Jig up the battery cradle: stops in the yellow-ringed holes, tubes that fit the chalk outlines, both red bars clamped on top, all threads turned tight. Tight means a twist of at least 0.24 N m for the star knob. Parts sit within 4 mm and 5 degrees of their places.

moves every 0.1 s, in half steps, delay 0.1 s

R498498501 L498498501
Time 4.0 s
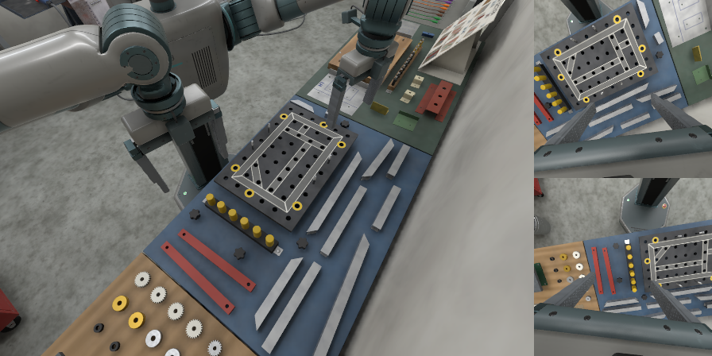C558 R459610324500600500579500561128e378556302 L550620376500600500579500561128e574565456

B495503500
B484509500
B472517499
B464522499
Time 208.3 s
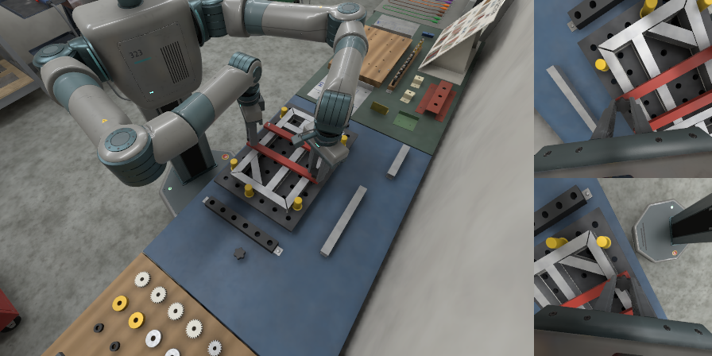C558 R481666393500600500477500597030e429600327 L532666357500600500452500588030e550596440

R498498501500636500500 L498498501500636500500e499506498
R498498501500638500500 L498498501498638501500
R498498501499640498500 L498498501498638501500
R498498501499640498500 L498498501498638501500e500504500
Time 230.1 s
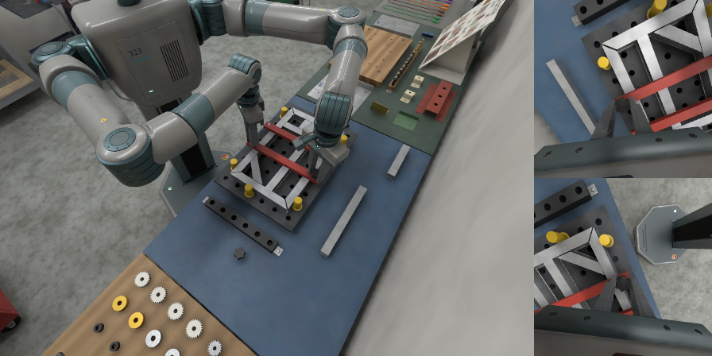C558 R481667393500600500468500595030e428599327 L533667357500600500444500583030e551599440

R498498501500636500500 L496498502500634500500
R498498501500640500500 L496498502500638500500e498500496
R498498501500640500500e501488502 L496498502498638501500
R498498501500638500500 L496498502498640501500
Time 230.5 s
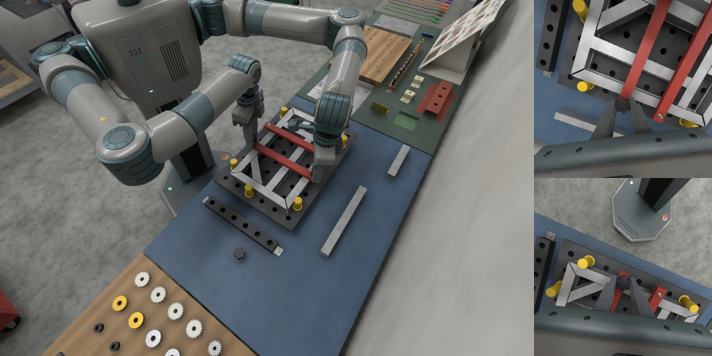C558 R481667393500600500544500590030e428598327 L533667357500600500518500598030e551599440

R498498501500638500500 L496498502498638501500
R498498501500638500500 L496498502498638501500
R498498501500638500500 L496498502500638500500
R498498501500638500500 L496498502500640500500e499504498
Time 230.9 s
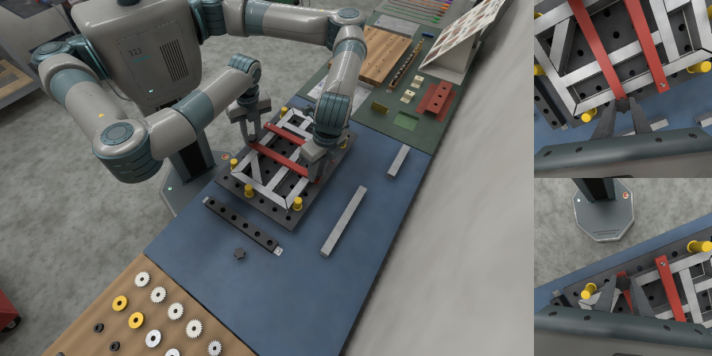C558 R481667393500600500595500531030e428596327 L533667357500600500583500555030e551599440

R498498501500640500500 L496498502501640502500
R498498501500640500500 L496498502501638502500
R498498501500640500500 L496498502501638502500e499506498
R498498501500638500500 L496498502501638502500
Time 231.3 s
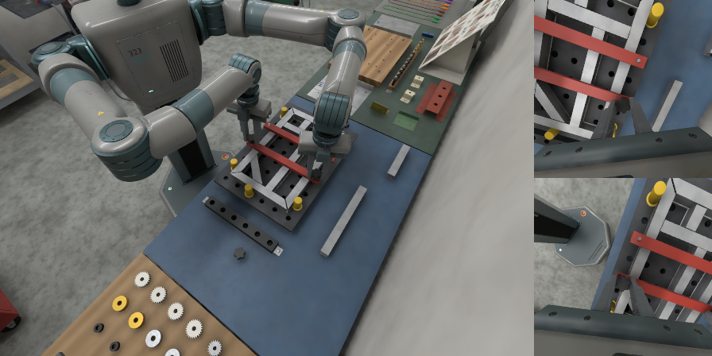C558 R481667393500600500588500452030e428595327 L533667357500600500597500478030e551600440

R498498501500638500500e497486499 L496498502501640502500
R498498501500638500500 L496498502501640502500e498502496
R498498501500638500500 L496498502501638502500
R498498501500638500500 L496498502500638500500
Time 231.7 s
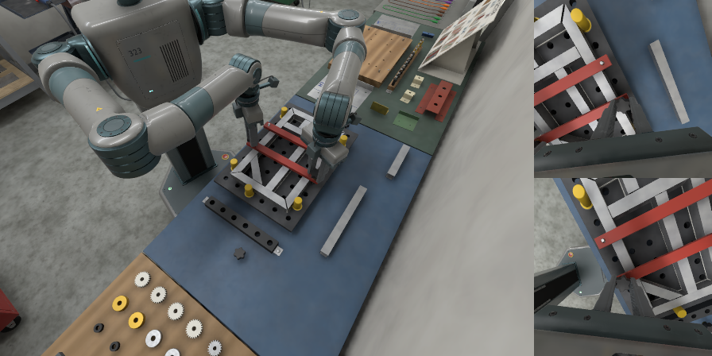C558 R481667393500600500527500404030e428593328 L533667357500600500551500414030e551601440

R498498501500638500500 L496498502500638500500
R498498501500640500500 L498498501500640500500e498500496
R498498501500640500500 L498498501500640500500
R498498501500640500500 L498498501502638499500
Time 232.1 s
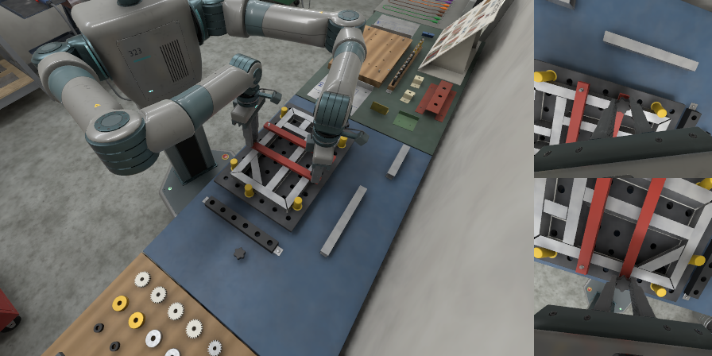C558 R481667393500600500449500414030e428590328 L532667357500600500474500404030e551601441

R498498501499638498500 L498498501502638499500
R498498501499638498500 L498498501500638500500
R498498501499618498500 L498498501500618500500e498502496
R498498501499576498500 L498498501500576500500
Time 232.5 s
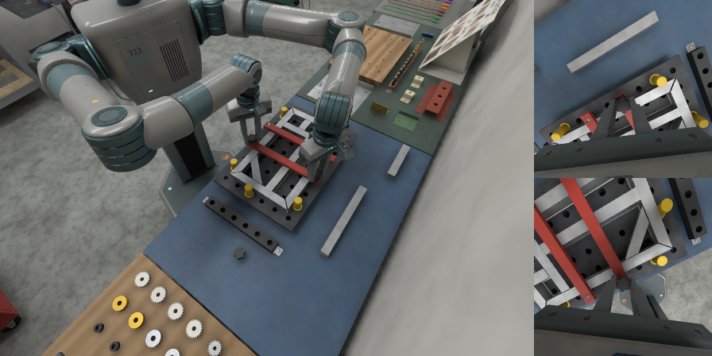C558 R481667393500600500403500477030e428588328 L533667357500600500413500452030e551602441

hold
hold
L498498501500504500500
hold
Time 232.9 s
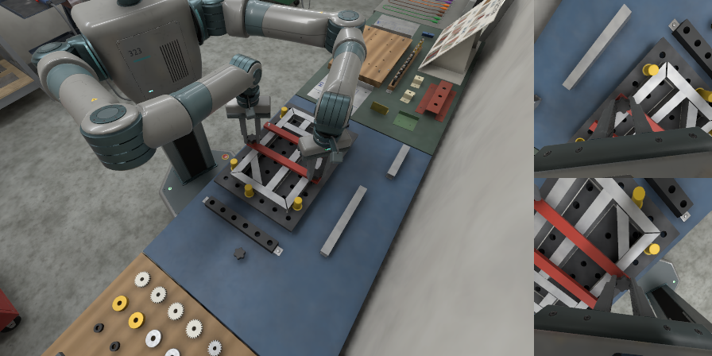C558 R481667393500600500400500500030e428587329 L533667357500600500404500473030e551601441

hold
R498498501500500500512 L498498501500500500512
hold
hold
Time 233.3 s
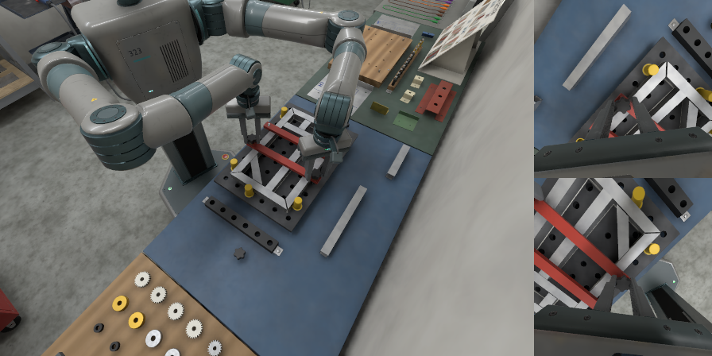C558 R481667393500600500400500500042e428587329 L533667357500600500403500474042e551601441

hold
R496500500499496498500 L496496500500496500500
R496498500499460498500 L496496500502460499500
R496498502500418500500 L496498500502416499500
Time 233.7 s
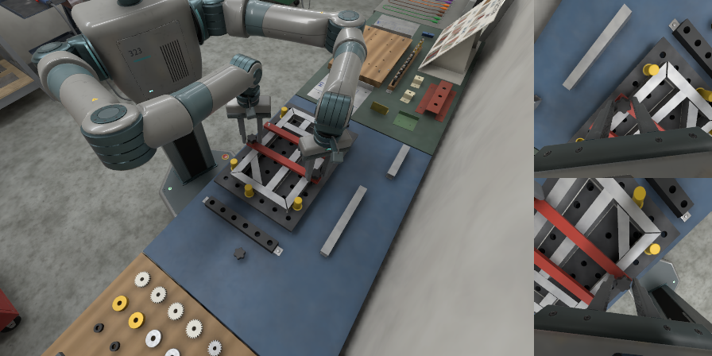C558 R481667393500600500400500498042e428587329 L533667357499600500404499472042e551601441

R498498501500384500500e501514497 L496498500500382500500e496500495
R498500501500368500500 L496498502499368498500
R498498501500362500500 L498496501499364498500
R496498502500362500500 L496498502500362500500e498496496
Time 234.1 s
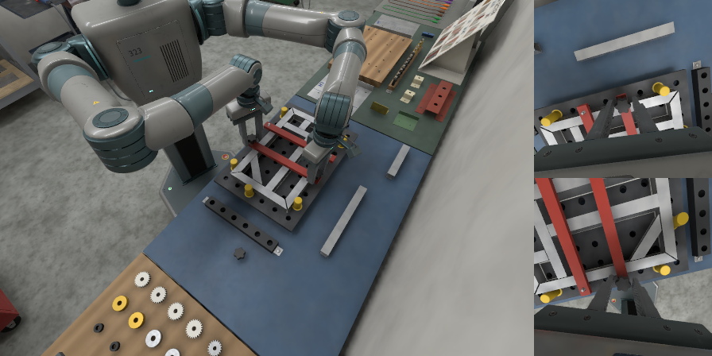C558 R481668393500600500421500438042e428589328 L532667357500600500441500419042e551601440

R497498499500362500500 L498498501500362500500
R497498499500362500500 L498498501500362500500
R497498499500362500500 L498498501500362500500
R496498502500362500500 L496498502500362500500
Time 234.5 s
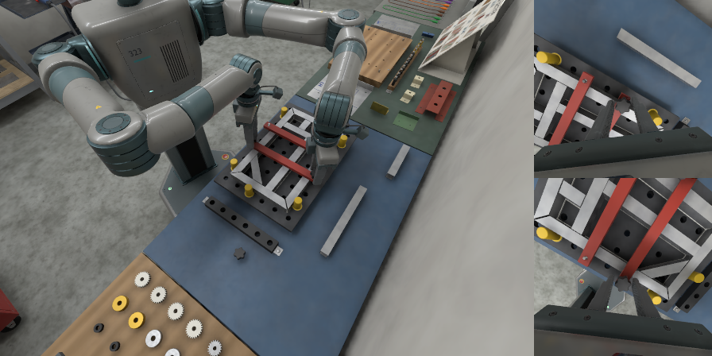C558 R481667393500600500490500400042e428591328 L533667357500600500517500401042e551600441

R496498502502362499500e498510496 L496498502502360499500e497498497
R496498502502360499500 L496498502502360499500
R498498501500360500500 L497498499500362500500
R498498501500362500500 L496498500500362500500e498500496
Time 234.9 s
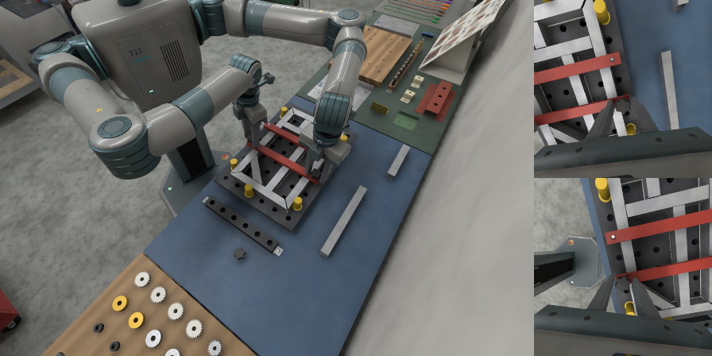C558 R481667393500600500565500424042e428593328 L533667357500600500583500444042e551600440

R498500501500362500500 L498498501500362500500
R497500499500362500500 L498496501500362500500
R496498500500362500500 L497496499500362500500e498498494
R496498500500362500500 L496498500500362500500
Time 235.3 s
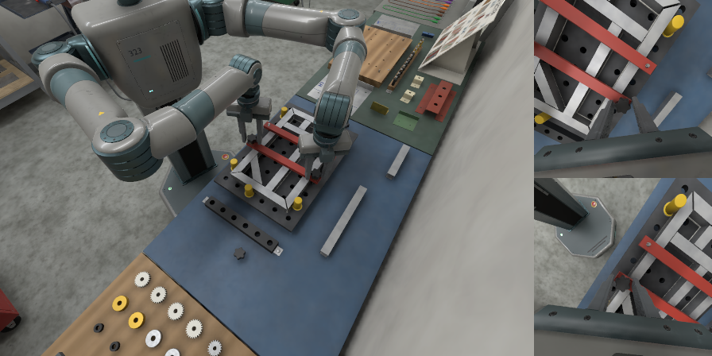C558 R481668393500600500600500494042e428595327 L533667357500600500598500521042e551600440

R496498502500362500500 L496498502500360500500
R498498501500362500500 L496498502500360500500e498498496
R498498501500362500500 L498498501500362500500
R498498501500360500500 L498498501500362500500
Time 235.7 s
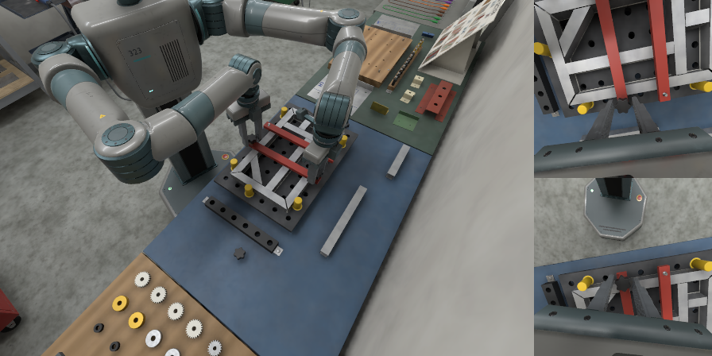C558 R481667393500600500574500568042e428597327 L533668357500600500553500585042e551600440

R498498501500360500500 L496498500500362500500e498496494
R498498501500362500500 L496498500500362500500
R498498501500362500500 L496496500500362500500
R496498500500366500500 L498496501500366500500
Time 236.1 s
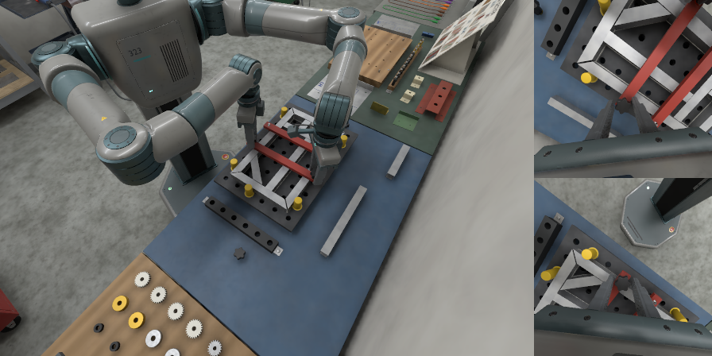C558 R481667393500600500502500600042e429598327 L532668357500600500475500597042e551599440

R496498500500402500500 L498496501500402500500e498496496
R496498500500446500500 L498498501500444500500
hold
R498498501499494498500
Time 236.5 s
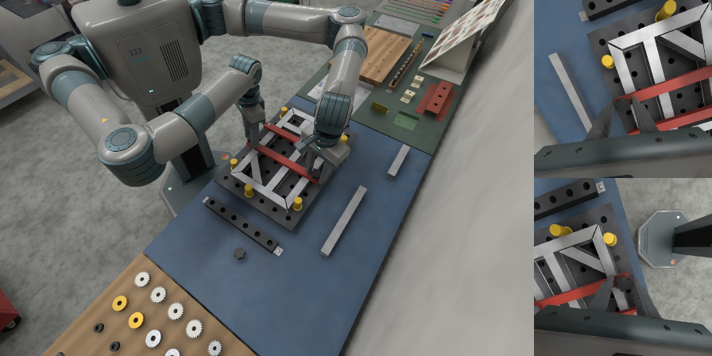C558 R481667393500600500452500588042e428600327 L533667357500600500430500571042e551598440

hold
R498498501500500500476 L496498502499500498476
R498498501500500500500
hold
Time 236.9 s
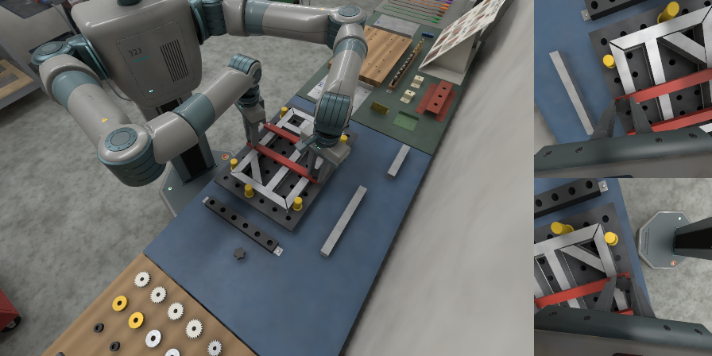C558 R481667393500600500450500587030e428599327 L532667357500600500429500570030e551598440

hold
R498498501500506500500 L498498501500506500500
R498498501500540500500 L498498501500542500500
R498498501500584500500 L498498501500584500500
R498500501500618500500e497490497 L498498501500618500500
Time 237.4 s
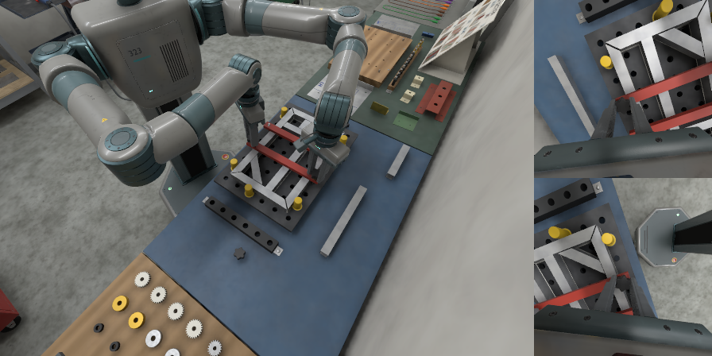C558 R481667393500600500461500592030e429599327 L532667357500600500438500579030e551598440

R496500502500632500500 L498498501500632500500e498502496
R496500502500636500500 L498498501500636500500
R496500502500638500500 L498498501500638500500
R496500502500638500500 L498498501500638500500
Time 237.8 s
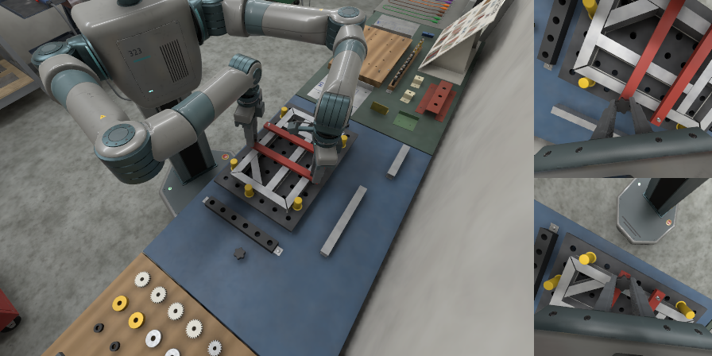C558 R481667393500600500535500594030e428597327 L532668357500600500508500600030e551599440

R496500502500638500500 L498498501500638500500e499506498
R496500502500638500500 L498498501498638501500
R496500502500638500500 L498498501498638501500
R498500501500640500500 L498498501498638501500e499500498
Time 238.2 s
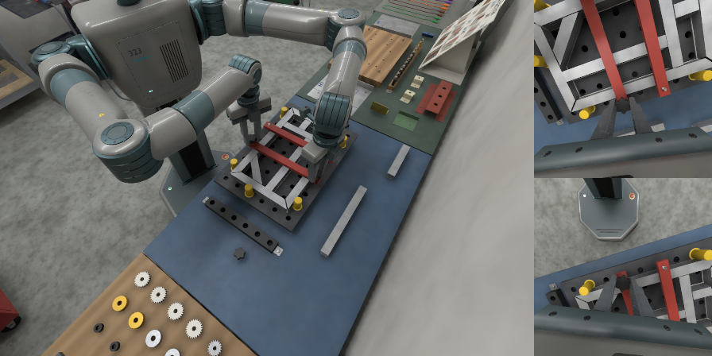C558 R481667393500600500592500540030e428596327 L532668357500600500578500563030e551600440

R498500501500640500500 L497498499500640500500
R498500501500640500500 L497498499500640500500
R498500501500638500500 L497498499500640500500
R498500501500638500500 L496498500500638500500
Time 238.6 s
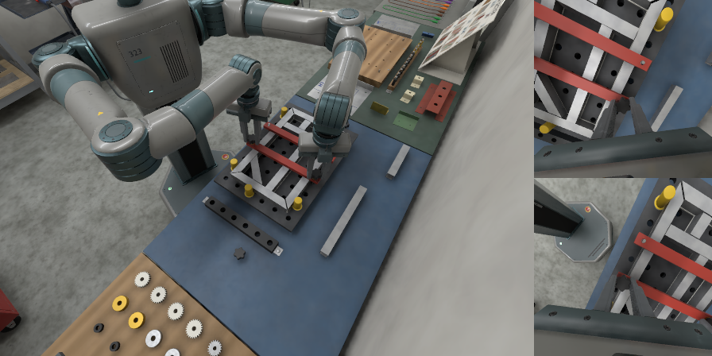C558 R481668393500600500592500461030e428595327 L533668357500600500599500488030e551600440

R498500501500638500500 L496498502501638502500e499502498
R498500501500638500500 L496498502501638502500
R498500501500640500500 L496498502501640502500
R498500501500640500500 L496498502501640502500
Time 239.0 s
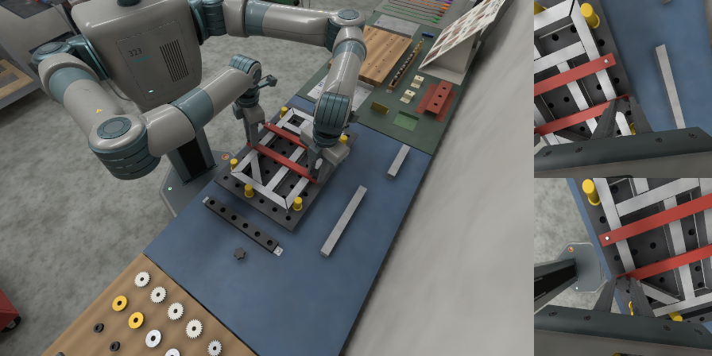C558 R481668393500600500537500407030e428593327 L533668357500600500560500420030e551600440

R498498501500472500500 L498498501500472500500e498504496
hold
hold
hold
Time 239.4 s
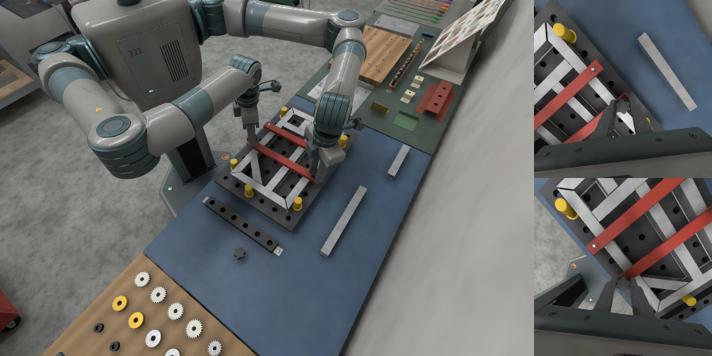C558 R481668393500600500525500403030e428593328 L533668357500600500549500413030e551601440

hold
R498498501500512500500 L498498501500512500500
R498498501499530498500 L498498501500530500500
R498498501499530498500 L498498501500532500500
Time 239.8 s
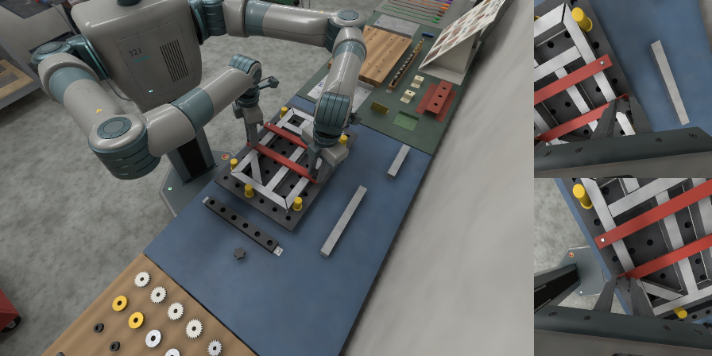C558 R481668393500600500534500406030e428593328 L533668357500600500559500419030e551601440

hold
hold
hold
hold
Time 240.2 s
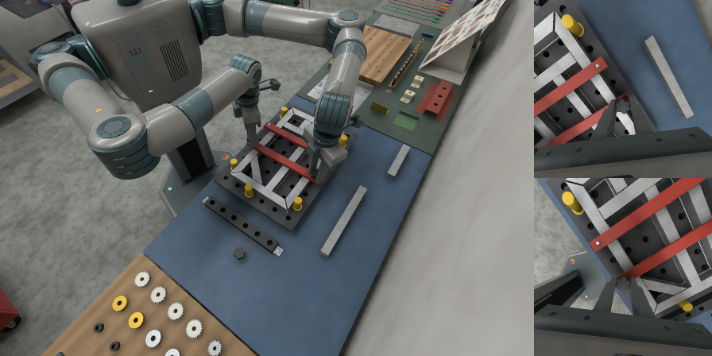C558 R481668393500600500524500403030e428593328 L533668357500600500551500414030e551601441

hold
R498498501499508498500
R498498501499540498500
R498498501499578498500
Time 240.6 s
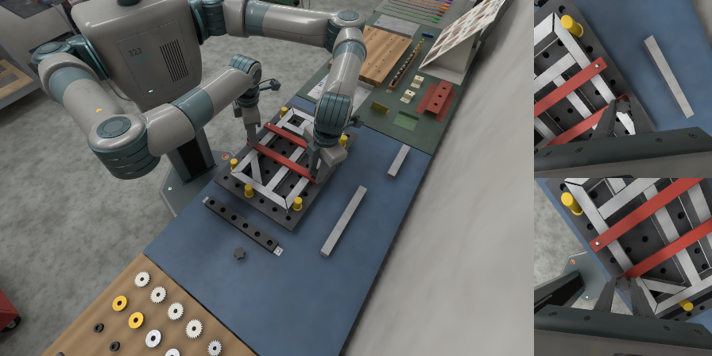C558 R481668393500600500522500402030e428593328 L533668357500600500550500413030e551601441

R497498499499606498500
R497498499500618500500
R497498499500620500500
R497498499500618500500
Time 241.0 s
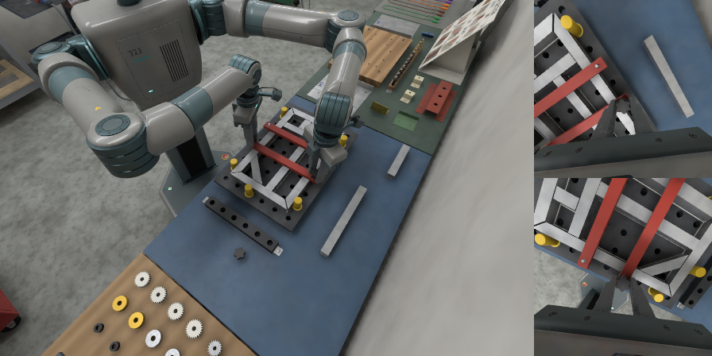C558 R481668393500600500464500407030e428592328 L533668357500600500550500413030e551601440

R498498501500466500500 L498498501500500500500
hold
hold
hold
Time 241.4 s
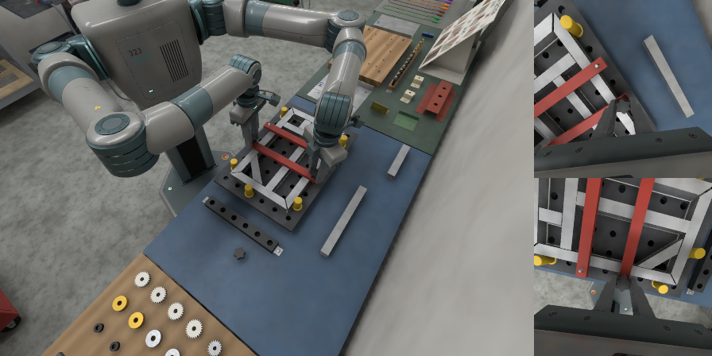C558 R481668393500600500458500409030e428592328 L533668357499600500550500413030e551601441

hold
R498498501500510500500
R498498501499528498500
R498498501499530498500
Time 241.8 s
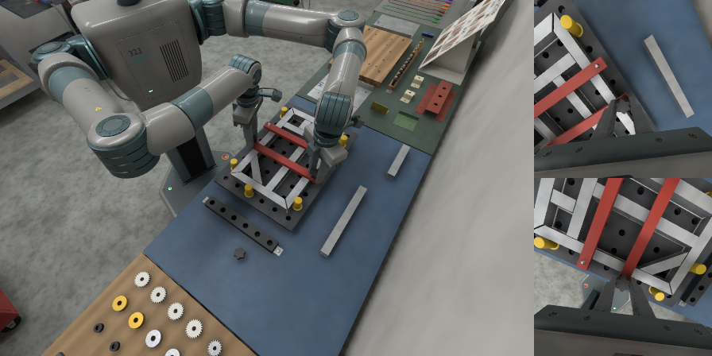C558 R481668393500600500467500406030e428592328 L533668357499600500550500413030e551601441

hold
hold
R498498501500506500500
hold
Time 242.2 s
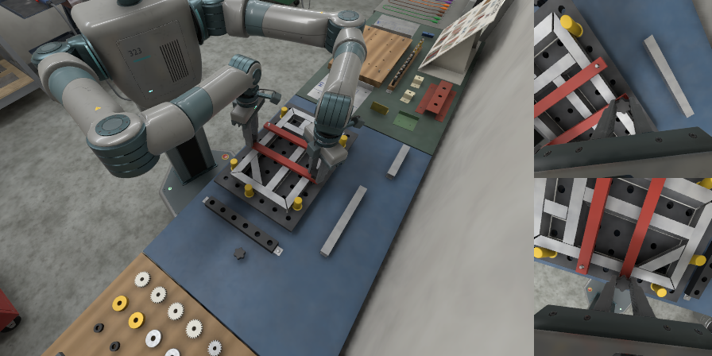C558 R481668393500600500458500409030e428592328 L533668357499600500550500413030e551601441

hold
R498498501500504500514 L498498501499500498514
hold
hold
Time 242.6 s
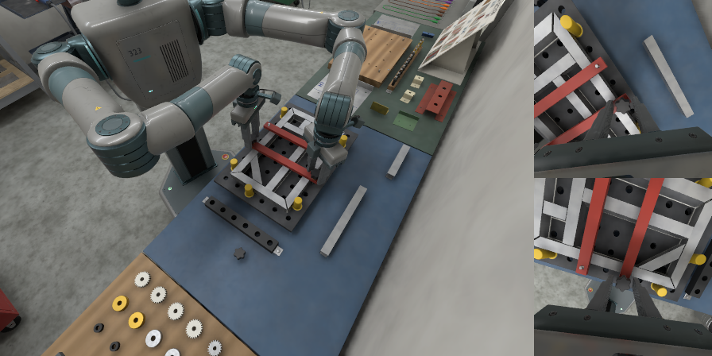C558 R481668393500600500457500410044e428592328 L533668357500600499550500413044e551601441

R496498500
hold
hold
hold
R498474501 L496474502502500499500
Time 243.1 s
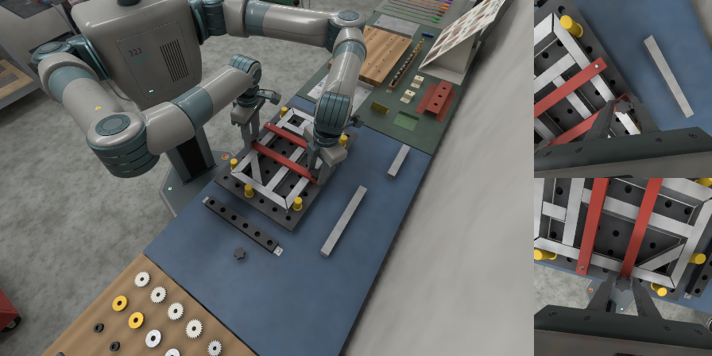C558 R481668393500600500456500410044e428592328 L533668357500600499550500413044e551601441

R497448499 L496448502
R497410497 L496412502
R495392489500496500500 L499392509500496500500
R494400455500488500500 L514390533500486500500
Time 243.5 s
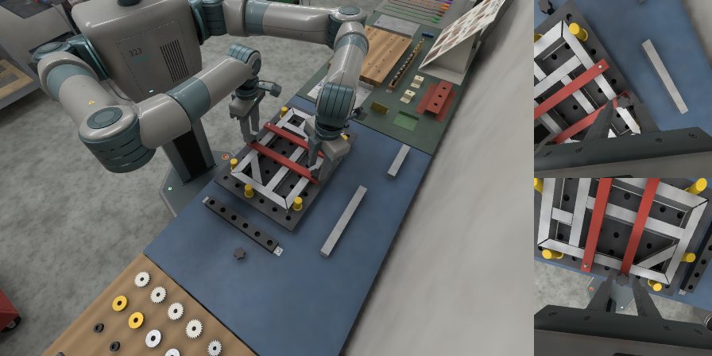C558 R481658393500600500456500410044e427588328 L533659357500600500550500413044e551598440

R490426415500480500500 L529404564501474502500e513454551
R489460381500474500500 L544432588503462501500e521468580
R491480365500470500500 L552458602502456499500e524484598
R488494359500468500500 L556480611502452499500e524496607
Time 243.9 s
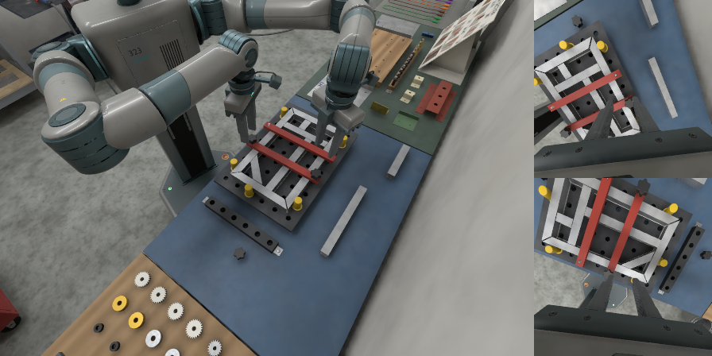C558 R480647378500600500467500406044e419581322 L538644368500600500563500422044e552590448

R487498358500468500500 L555492614500452500500e520504609
R487500358498468501500 L555496616500452500500e515506613
R487500358497468499500 L555498616500452500500
R487498356497468499500 L555500616502452499500
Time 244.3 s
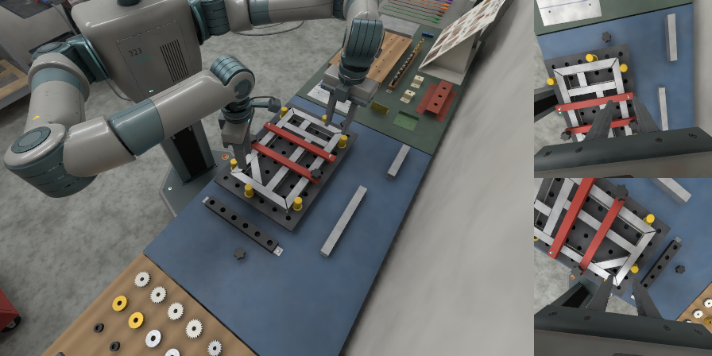C558 R479646355500600501485501401044e407585313 L548643387500600500582500443044e556590468

R487498356497468499500 L555504614503452501500
R489502355500468500500 L556510613503452501500
R487510358500468500500 L556520613502452499500
R489520361498468501500 L556534611502452499500
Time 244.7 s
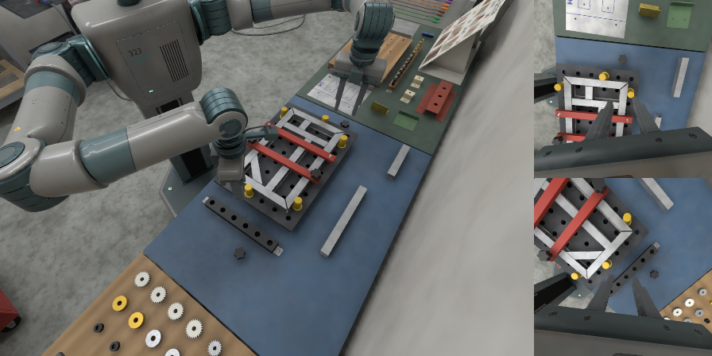C558 R478647330500600501504501400044e397588308 L558644406500600500595500468044e557592487

R489534366497470499500 L552550608500454500500
R490556378497472499500 L544570594500460500500e482528590
R491576397497478499500 L535586578500468500500
R494582429497484499500 L521584550502480499500
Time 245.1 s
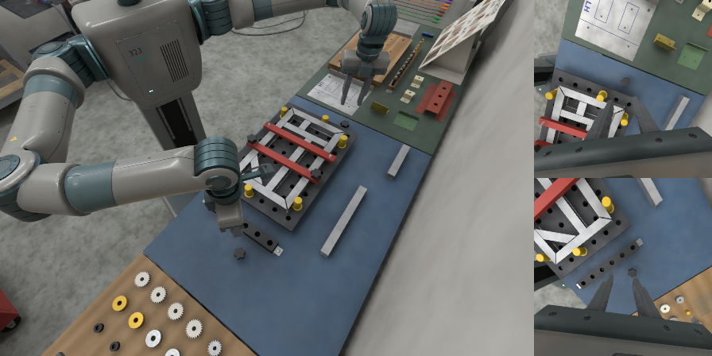C558 R476653308500600501521501402044e392593305 L567653423499600500600501493044e554597505

R495576458 L512572528502490499500
R497552482 L503546512
hold
L497506503
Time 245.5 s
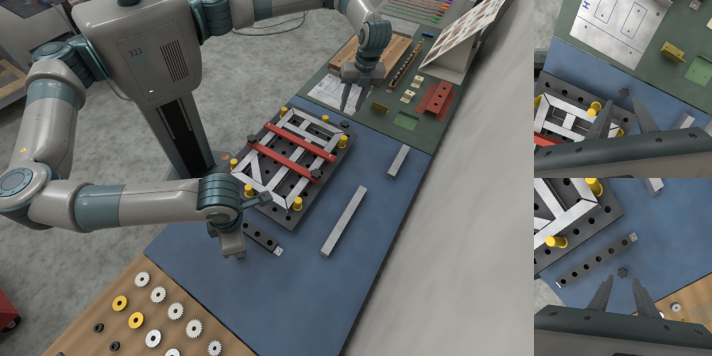C558 R476665301500600500526500403044e390600304 L569665428499600501600501500044e552601511

hold
R496498502 L496498502
hold
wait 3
R496512502500498500500 L500510500499494498500
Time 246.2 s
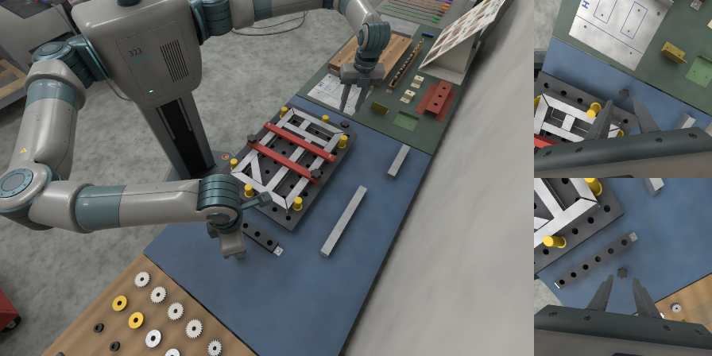C558 R476666301500600500526500403044e390600304 L569665428500600501600500500044e552601511

R494530500 L503528501499488498500
R494556500502496499500 L503554501500486500500
R494572500 L503572501500488500500
R494578500e503540501 L500578500
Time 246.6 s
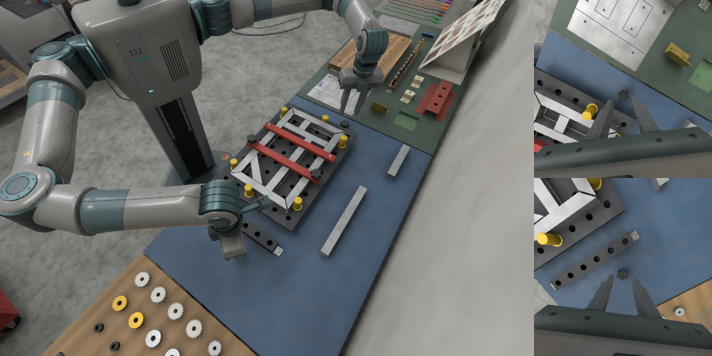C558 R475672301500600500527500404044e390603304 L570671428500600501600500506044e552603512

R494574502 L498576501
R496560502 L496560502
R496546502 L496546502
R498526501 L498526501
